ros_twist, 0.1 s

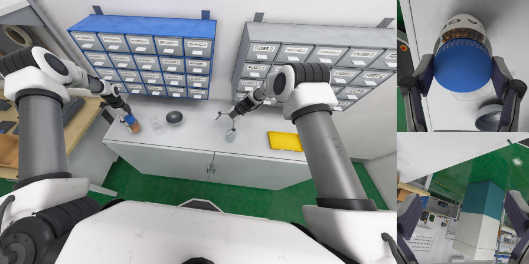R 578 -63 154, -31 60 -74, -68 -68 -26, 96. L 590 504 121, 1 0 -100, 100 3 1, 67. Camera 129 12 767, 54 6 -84, 12 -99 0

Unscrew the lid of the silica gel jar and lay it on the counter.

right_twist: {linear: {x: 0.002, y: 0.079, z: 0.000}, angular: {x: 0.28, y: 0.29, z: -0.31}}
right_gripper: {position: 0.096}
left_twist: {linear: {x: -0.008, y: -0.217, z: 0.041}, angular: {x: 0.01, y: -0.03, z: -0.66}}
left_gripper: {position: 0.057}
